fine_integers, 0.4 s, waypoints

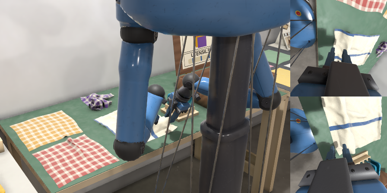R 296 -100 892, 40 17 -90, 92 -3 40, 26. L 286 63 893, 41 0 -91, 91 0 41, 26. Base. Camera -818 840 1678, 74 -53 -42, -59 -81 -1
29621,-10018,89227,20523,20659,6202,2590,28623,6300,89300,19889,19873,4269,2586,0,0,0

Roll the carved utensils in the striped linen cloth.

29653,-10034,89503,20532,20667,6191,2590,28628,6298,89578,19890,19883,4274,2586,-21,6,-4
